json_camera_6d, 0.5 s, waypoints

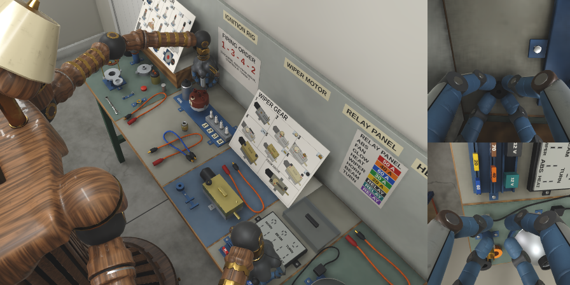R 157 414 1174, 25 61 75, 95 -2 -30, 30, tips 0 -25 179, 25 0 179, 0 25 179, -25 0 179. L -38 -301 1922, 5 59 80, -17 80 -58, 19, tips 0 20 179, 20 0 179, 0 -19 178, -19 -1 179. Base. Camera 1338, -1 -62 -78
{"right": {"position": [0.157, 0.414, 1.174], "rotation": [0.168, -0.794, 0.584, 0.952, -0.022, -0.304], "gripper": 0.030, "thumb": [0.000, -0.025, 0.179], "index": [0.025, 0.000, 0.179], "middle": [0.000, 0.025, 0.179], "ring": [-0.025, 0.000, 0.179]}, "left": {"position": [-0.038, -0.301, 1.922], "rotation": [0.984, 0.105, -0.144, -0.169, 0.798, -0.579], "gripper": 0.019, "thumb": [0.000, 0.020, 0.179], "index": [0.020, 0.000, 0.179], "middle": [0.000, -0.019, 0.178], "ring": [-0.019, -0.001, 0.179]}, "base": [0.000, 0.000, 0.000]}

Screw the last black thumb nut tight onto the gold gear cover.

{"right": {"position": [0.157, 0.414, 1.174], "rotation": [0.168, -0.794, 0.584, 0.952, -0.022, -0.305], "gripper": 0.030, "thumb": [0.000, -0.024, 0.179], "index": [0.024, 0.000, 0.179], "middle": [-0.001, 0.025, 0.178], "ring": [-0.026, 0.000, 0.179]}, "left": {"position": [-0.038, -0.315, 1.899], "rotation": [0.988, 0.078, -0.137, -0.143, 0.804, -0.577], "gripper": 0.004, "thumb": [0.000, 0.010, 0.174], "index": [0.004, 0.000, 0.171], "middle": [0.000, -0.005, 0.171], "ring": [-0.004, 0.000, 0.171]}, "base": [0.000, 0.000, 0.000]}
